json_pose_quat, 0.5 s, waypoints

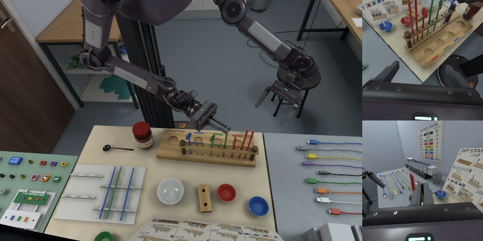R 449 -203 215, 99 -8 -9, -8 -100 1, 5. L 542 -8 158, -24 -66 -71, -94 34 0, 110. Base. Camera 623 -640 831, -41 49 -77, 82 57 -9
{"right": {"position": [0.449, -0.203, 0.215], "rotation": [0.028, 0.736, -0.027, 0.676], "gripper": 0.005}, "left": {"position": [0.542, -0.008, 0.158], "rotation": [0.313, 0.531, -0.757, 0.219], "gripper": 0.110}, "base": [0.000, 0.000, 0.000]}

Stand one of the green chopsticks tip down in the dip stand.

{"right": {"position": [0.449, -0.203, 0.211], "rotation": [0.028, 0.733, -0.027, 0.679], "gripper": 0.020}, "left": {"position": [0.542, -0.008, 0.157]}, "base": [0.000, 0.000, 0.001]}
